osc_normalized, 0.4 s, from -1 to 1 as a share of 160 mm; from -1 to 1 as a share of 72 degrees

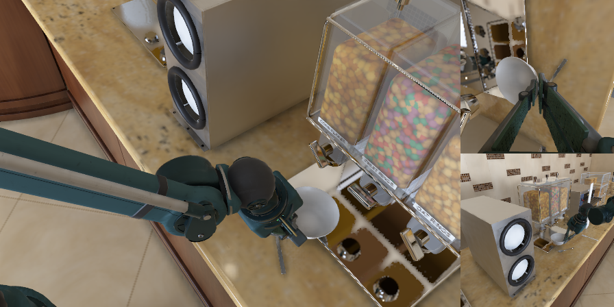R 657 -162 93, 40 1 -92, -92 2 -40, 5. Camera 285 -474 954, 35 51 -79, 82 -57 0

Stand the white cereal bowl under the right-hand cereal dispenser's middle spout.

[0.319, -0.352, -0.006, -0.004, -0.014, 0.010, 1.00]
